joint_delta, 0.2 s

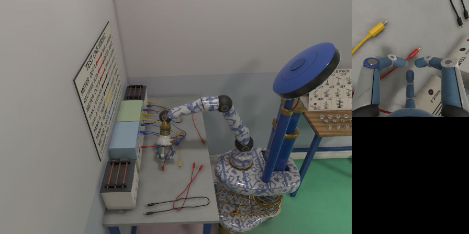R joints 3 21 4 89 32 68 -32, 550 130 44, 8 51 -86, 92 30 26, 23, tips 0 -19 133, 16 10 132, -18 10 132. Torso joints 289. Base. Camera 459 1096 1134, 1 -78 -63, -100 1 -3

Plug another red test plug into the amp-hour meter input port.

R497500501506501492501501t500500499i500500500m500500500 B500500500
